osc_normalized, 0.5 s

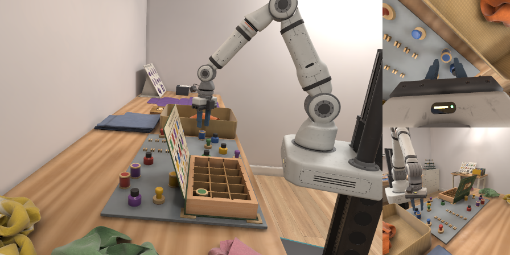R 520 -4 83, 0 0 -100, -52 -85 0, 36. Camera 286 1101 402, 24 -93 -29, -96 -27 7

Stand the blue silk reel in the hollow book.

[0.005, -0.005, -0.130, 0.000, 0.000, 0.000, 0.16]
